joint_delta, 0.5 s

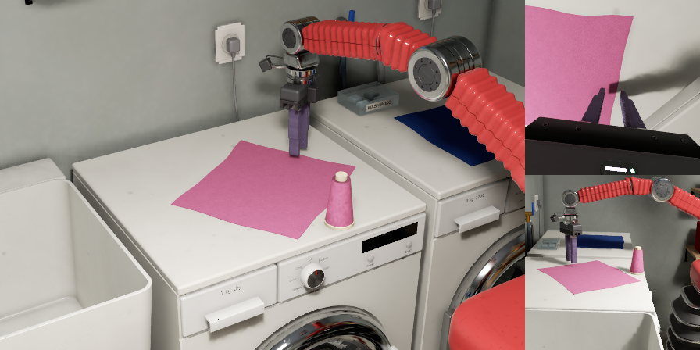R joints -9 58 45 2 79 -25, 764 124 28, -3 3 -100, 55 -83 -4, 36. Camera -773 1144 974, 75 -45 -49, -51 -86 0

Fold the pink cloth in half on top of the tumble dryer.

R501504497500499499500
